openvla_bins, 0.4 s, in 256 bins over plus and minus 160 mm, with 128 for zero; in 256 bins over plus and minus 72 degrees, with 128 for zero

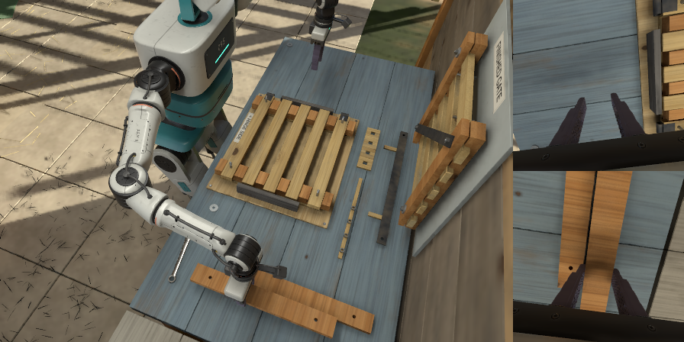R -29 323 962, 0 59 81, -37 75 -55, 49. L 237 -427 1412, 0 59 81, -37 75 -55, 48. Base. Camera 1023, 0 -58 -81

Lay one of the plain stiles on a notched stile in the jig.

131 62 158 128 128 128 76 128 128 128 128 128 128 96 128 128 128
